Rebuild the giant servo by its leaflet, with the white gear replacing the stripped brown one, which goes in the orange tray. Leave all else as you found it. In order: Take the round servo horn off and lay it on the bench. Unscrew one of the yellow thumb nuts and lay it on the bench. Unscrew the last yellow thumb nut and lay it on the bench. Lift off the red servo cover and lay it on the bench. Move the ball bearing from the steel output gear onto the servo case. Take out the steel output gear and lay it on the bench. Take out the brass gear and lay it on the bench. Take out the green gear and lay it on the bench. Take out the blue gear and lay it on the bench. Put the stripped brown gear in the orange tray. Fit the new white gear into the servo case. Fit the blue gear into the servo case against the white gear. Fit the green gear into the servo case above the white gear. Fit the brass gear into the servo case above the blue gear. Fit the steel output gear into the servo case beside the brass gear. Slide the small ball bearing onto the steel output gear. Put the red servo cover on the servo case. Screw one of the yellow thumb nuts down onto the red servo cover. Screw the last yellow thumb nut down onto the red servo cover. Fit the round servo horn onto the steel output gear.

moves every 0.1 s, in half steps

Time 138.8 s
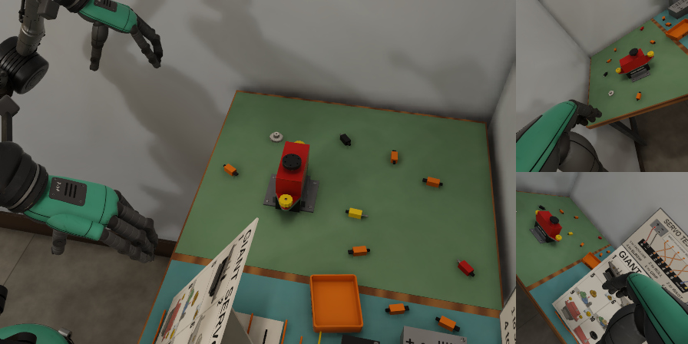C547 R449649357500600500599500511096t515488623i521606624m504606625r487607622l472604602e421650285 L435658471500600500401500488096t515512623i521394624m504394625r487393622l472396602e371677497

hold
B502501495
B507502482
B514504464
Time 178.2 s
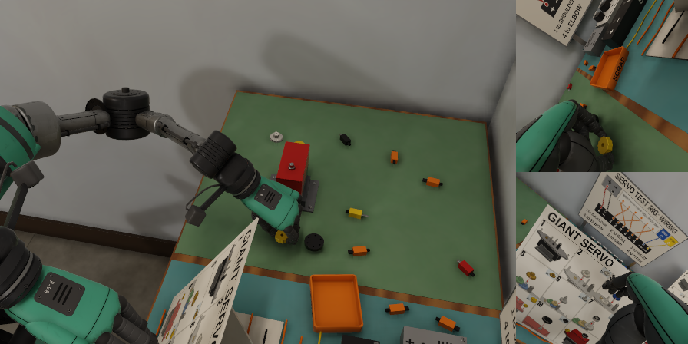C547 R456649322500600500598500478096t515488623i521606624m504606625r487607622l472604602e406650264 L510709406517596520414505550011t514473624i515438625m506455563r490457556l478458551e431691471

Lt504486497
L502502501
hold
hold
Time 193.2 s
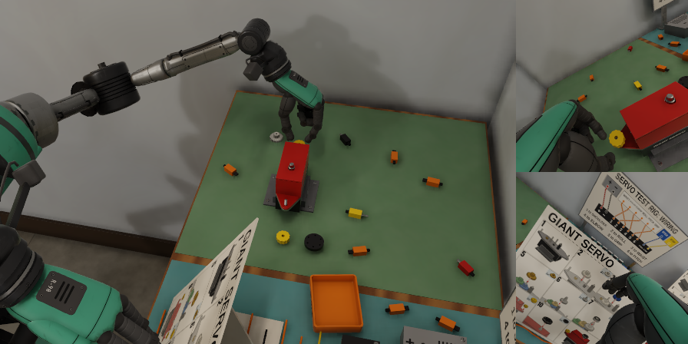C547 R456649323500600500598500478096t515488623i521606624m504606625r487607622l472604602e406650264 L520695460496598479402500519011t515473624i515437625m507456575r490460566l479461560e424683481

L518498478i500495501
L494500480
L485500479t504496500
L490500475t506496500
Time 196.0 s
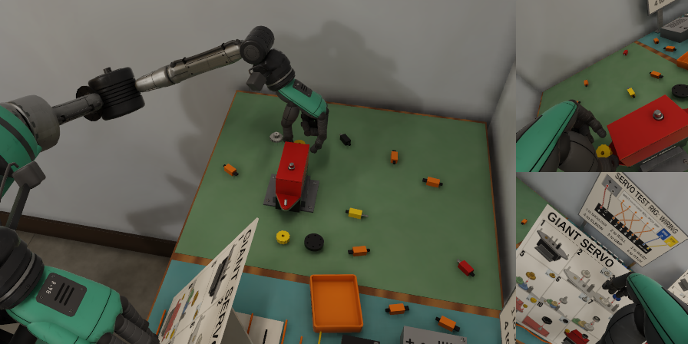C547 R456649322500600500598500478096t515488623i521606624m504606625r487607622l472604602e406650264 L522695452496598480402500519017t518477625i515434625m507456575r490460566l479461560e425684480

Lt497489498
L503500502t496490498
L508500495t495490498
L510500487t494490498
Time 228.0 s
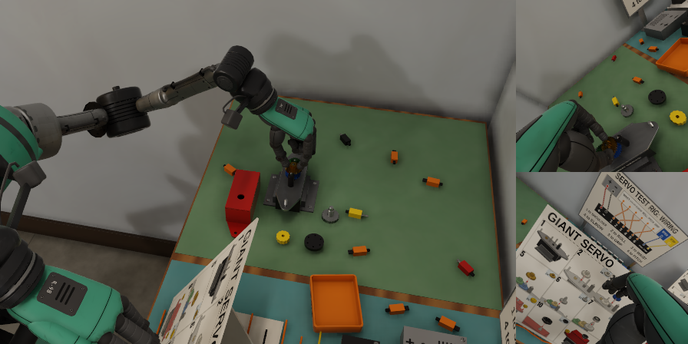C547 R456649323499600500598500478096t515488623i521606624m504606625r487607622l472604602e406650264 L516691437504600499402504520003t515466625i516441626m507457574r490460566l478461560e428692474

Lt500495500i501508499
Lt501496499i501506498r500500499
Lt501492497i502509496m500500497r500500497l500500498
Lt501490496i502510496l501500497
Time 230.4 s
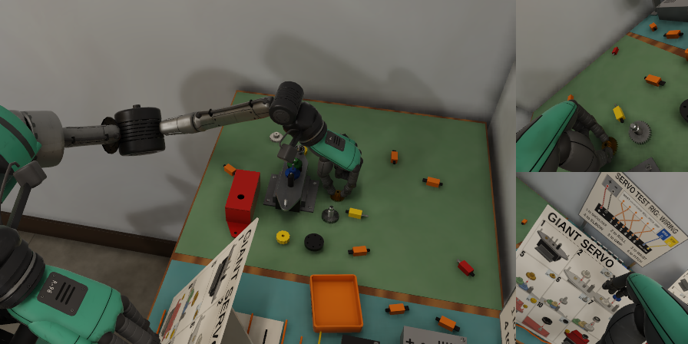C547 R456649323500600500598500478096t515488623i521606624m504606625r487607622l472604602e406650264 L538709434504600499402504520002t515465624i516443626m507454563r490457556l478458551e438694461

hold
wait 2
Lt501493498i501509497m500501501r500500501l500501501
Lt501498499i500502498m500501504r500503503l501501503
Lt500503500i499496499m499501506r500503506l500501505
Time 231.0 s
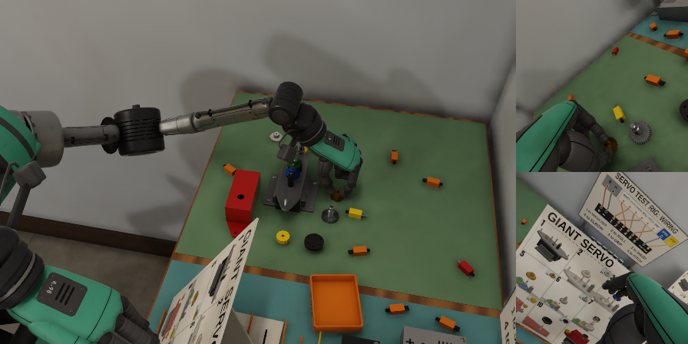C547 R456649322499600500598501478096t515488623i521606624m504606625r487607622l472604602e406650264 L538709434504600499402504520002t515466624i516442626m507455564r490458557l478459552e438694461

Lt500504500i499495499m499501509r500501505l500502505
Li499495500r500500504l500501503
Lt500504501m500501504
L500494500i500499500m500500502r500500502l501500502
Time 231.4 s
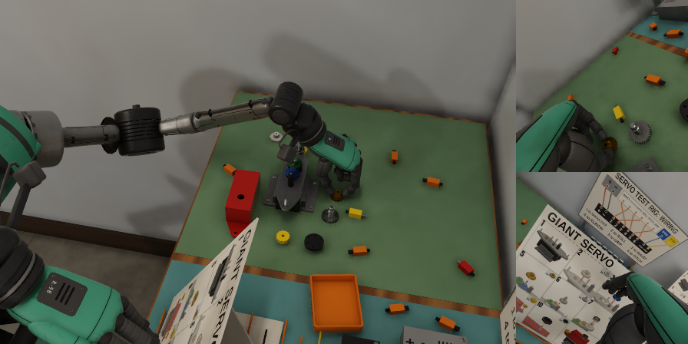C547 R456649322499600500598500478096t515488623i521606624m504606625r487607622l472604602e406650264 L538709434504600499402504520005t515467624i515437625m506457573r490460563l478460557e438694461

L499484502t501504501r500500502
L491462504r500500502
L476440509t500499500r500500502l500500501
L456426515l500500501
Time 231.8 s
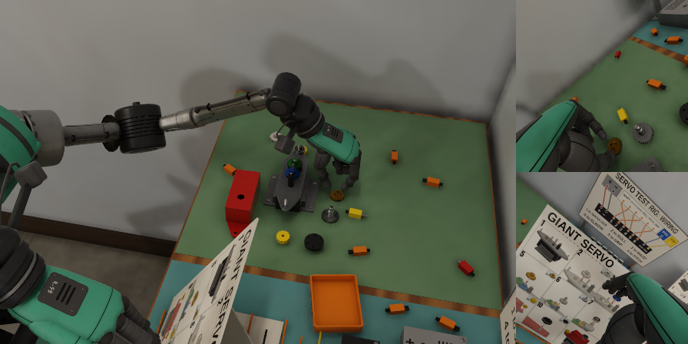C547 R456649323499600500598501478096t515488623i521606624m504606625r487607622l472604602e406650264 L537704435504600499402504520009t515471625i516437625m506456574r490460565l479461558e438692462

L438424521e478480543
L428434526
L424448528
L437478522
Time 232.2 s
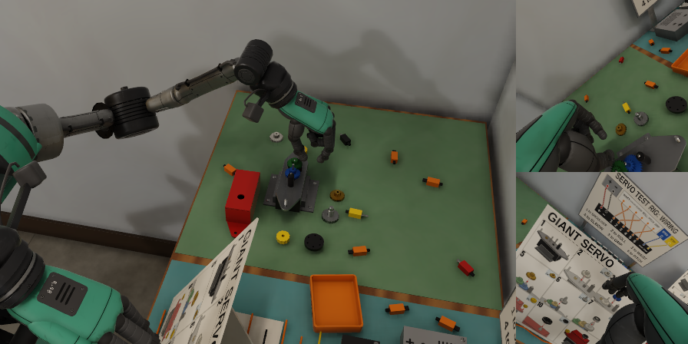C547 R456649323499600500598501478096t515488623i521606624m504606625r487607622l472604602e407650264 L524690439505600499402505520007t515469625i516437625m506456574r490460566l479461559e432689471

L457508513
L477530507
L491534504
L499522502
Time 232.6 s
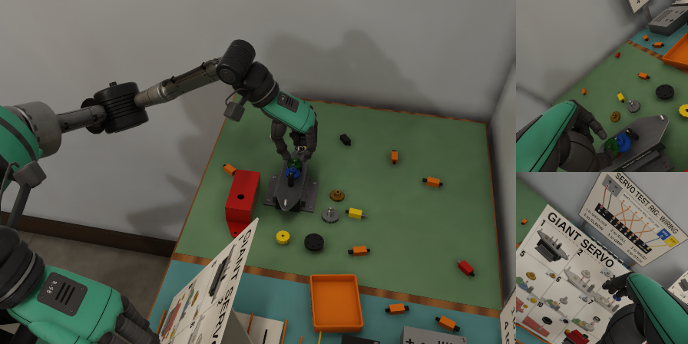C547 R456649323499600500598501478096t515488623i521606624m504606625r487607622l472604602e406650264 L516692442504600499402504520007t515469625i516437625m506456574r490460566l479461559e426691476

hold
hold
Lt500498500
Lt500495500i500503501
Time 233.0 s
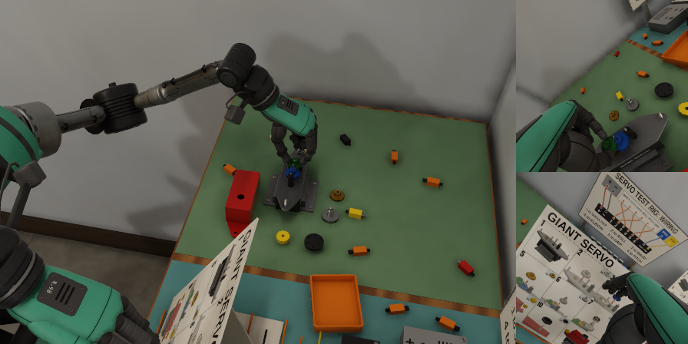C547 R456649323499600500598500478096t515488623i521606624m504606625r487607622l472604602e407650264 L517693442504600499402504520007t515469625i516437625m506456574r490460566l479461559e426691476

Lt500495500
Lt500495500i500505500
Lt500499500i501507500
Li501507500
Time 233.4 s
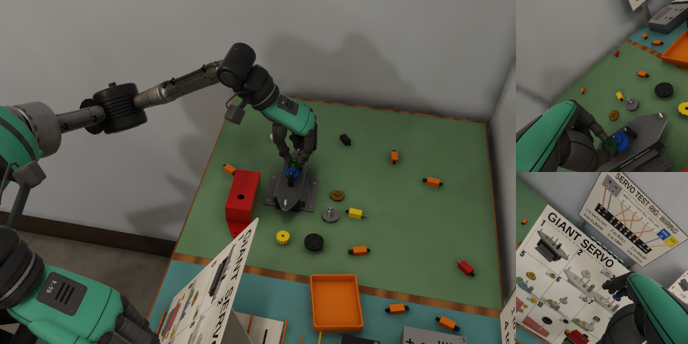C547 R456649323500600500598500478096t515488623i521606624m504606625r487607622l472604602e406650264 L516693442504600499402504520001t515465625i516441626m506456574r490460566l479461559e426691476

Lt500495498i500504498
Lt501489497i501506497m500500498r500500498l500500498
Lt501488496i501508496m500500497r500500497
Lt501489497m500500497r500500497l501500497
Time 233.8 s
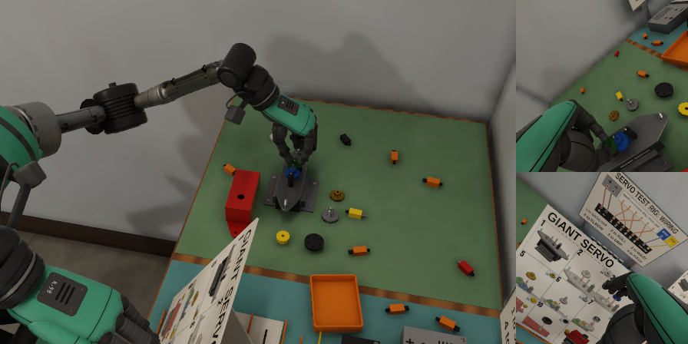C547 R456649323499600500598501478096t515488623i521606624m504606625r487607622l472604602e407650264 L517693442504600499402504520001t515465625i516441626m506456573r490460565l478461558e426691476

Lm500500497r500500497
Lm500500497r500500497l501499498
Lm500500497r500500497l500499498
hold
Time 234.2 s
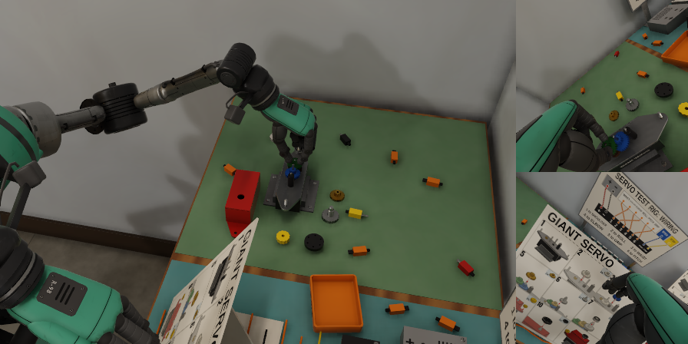C547 R456649323499600500598500478096t515488623i521606624m504606625r487607622l472604602e406650264 L516693442504600499402504520000t515464625i516442626m506456569r490460561l479460555e426691476

L500496500m500500497r500500497l500500498
L500488500
L500472500m500500497r500499497l500499498
L500458500
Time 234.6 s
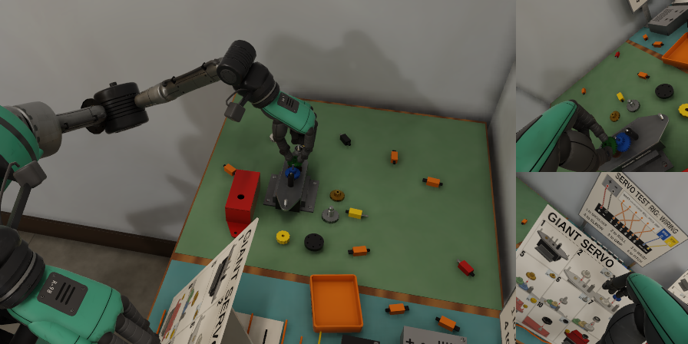C547 R456649323499600500598501478096t515488623i521606624m504606625r487607622l472604602e407650264 L516692442504600499402504520000t515464625i516442626m506456566r490460558l479460553e427690476

L490460508m500500497l500499498
L479476520r499499499
L461508537500498500500
L446540549
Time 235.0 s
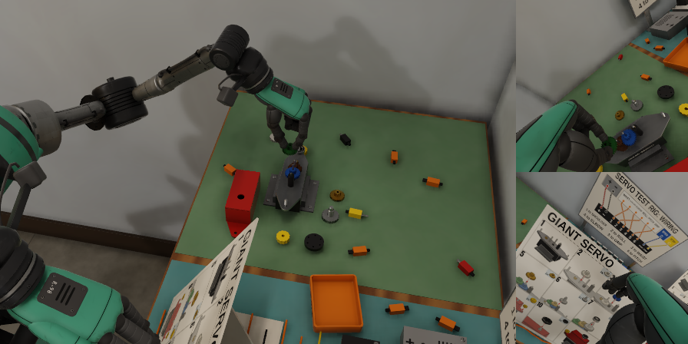C547 R456649322499600500598501478096t515488623i521606624m504606625r487607622l472604602e406650264 L512687445504600499402504520000t515464625i516442626m506456563r490458556l478458551e425688479

L440562555e413532543
L441572553e417556520
L453574542
L468566529
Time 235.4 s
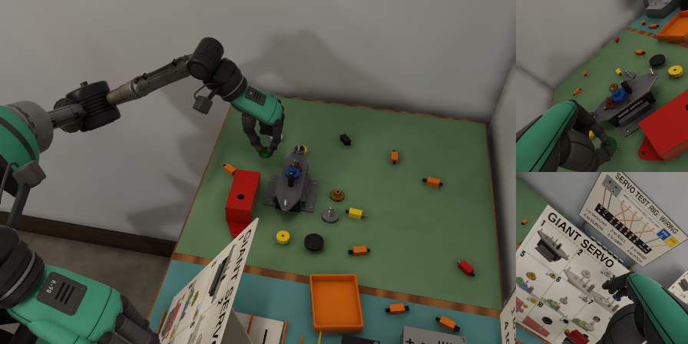C547 R456649323499600500598501478096t515488623i521606624m504606625r487607622l472604602e406650264 L501700455505600499402505520000t515464625i516442626m506456563r490458556l478458551e408698484

L483550516
L494534506t501491497i501508497m500499499r500499500
L500520500t501494498i501505498m500499500l500500501
L500508500i501504499m500500502r500500502l501501502
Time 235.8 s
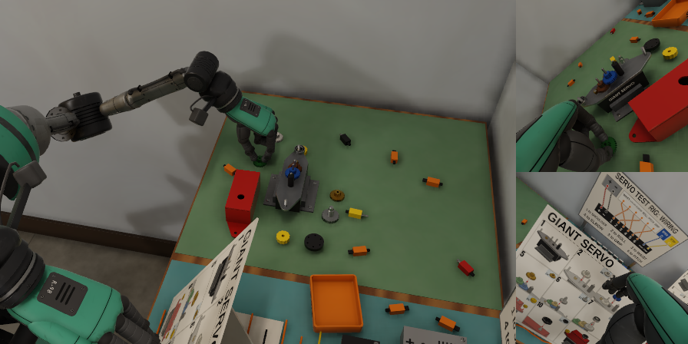C547 R456649323499600500598501478096t515488623i521606624m504606625r487607622l472604602e406650264 L499708457504600499402504520000t515464624i516442625m506455563r490458556l478458551e403703483

Lm500501504r500501503l501501503
hold
Li501506499
Lt500498499i500503499m500500499
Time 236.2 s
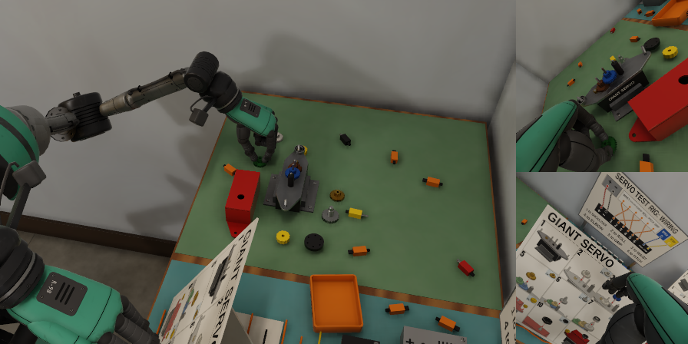C547 R456649323500600500598500478096t515488623i521606624m504606625r487607622l472604602e406650264 L499708457504600500402504520000t515463624i516441626m506456566r490459559l479459554e403703483

Lt500501500i500500499r500500499l500500499
Lt500501500i500499500
Lt500501500i500498500
Lt500502500i500497500
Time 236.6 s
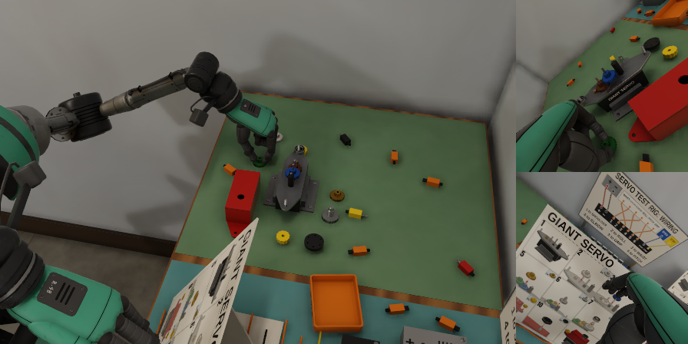C547 R456649323499600500598501478096t515488623i521606624m504606625r487607622l472604602e406650264 L499708457504600500402504520002t515465624i516440626m506456565r490459558l478459553e403703483

Lt500504500i499496500
hold
Lt500504500
L500492500t500503500
